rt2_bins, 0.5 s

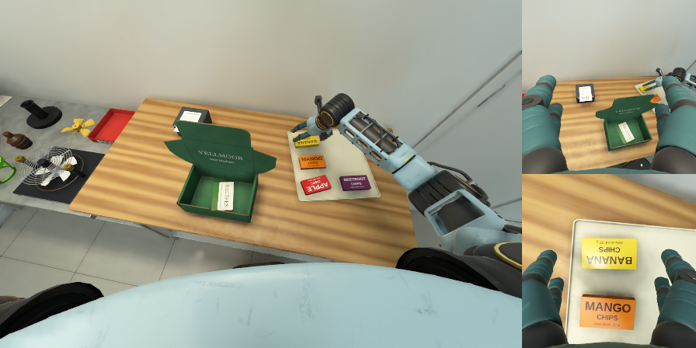R 596 -243 92, 45 0 -89, 6 -100 3, 112, tips 19 -65 131, 19 65 131, -19 65 131, -19 -65 131. L 367 321 562, 79 -47 -39, -46 -88 13, 112, tips 19 66 131, 19 -66 131, -19 -66 131, -19 66 131. Base. Head -5 60. Camera 119 -5 647, 49 -5 -87, -9 -100 0

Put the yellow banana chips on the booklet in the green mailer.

0 146 128 103 131 124 126 0 128 128 128 128 128 128 128 128 128 128 128 128 128 128 128 128 128 128 0 128 128 128 128 128 128 128 128 128 128 128 128 128 128 128 128 128
